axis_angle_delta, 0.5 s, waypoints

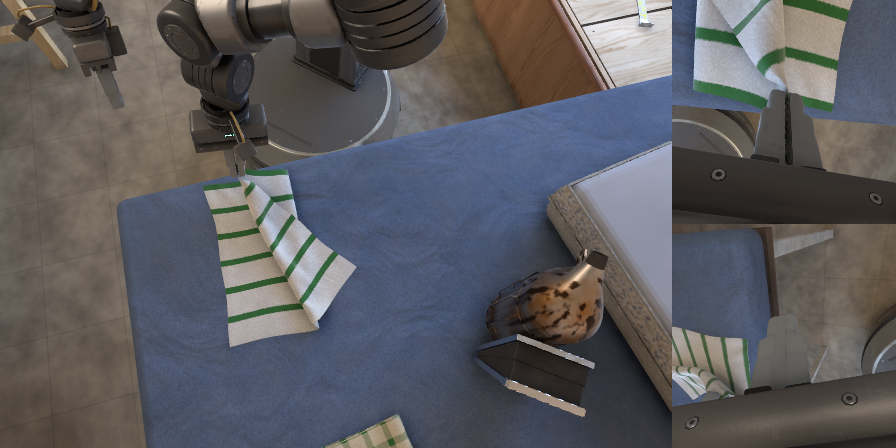R 536 -72 123, 32 26 -91, -52 -75 -40, 0. L 527 160 87, 20 9 -98, 65 -76 7, 2. Camera 772 462 803, -32 -14 -94, -49 87 4

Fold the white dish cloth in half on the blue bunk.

right position: 0.0 0.0 0.0; gripper: 0.0
left position: 2.7 -3.8 -4.2; rotation: -0.72 -0.69 0.06 1.1; gripper: 0.0
